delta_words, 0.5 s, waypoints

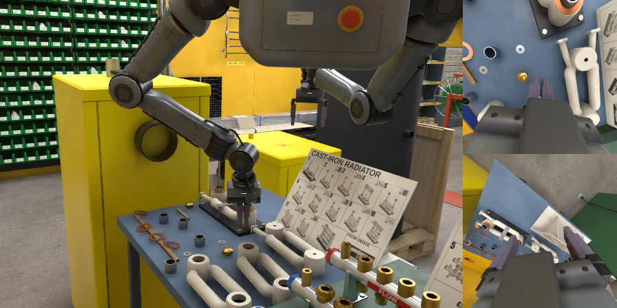R 279 261 1448, 0 100 0, 98 0 -18, 94. L 48 502 1132, 2 98 21, 100 -3 2, 7. Base. Camera 608, 1 26 97, 100 -3 0

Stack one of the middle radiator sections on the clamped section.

R up 1 L right 63 down 6 near 182 tipnear 18 ccw 18 tipright 3 open 1 B500500500
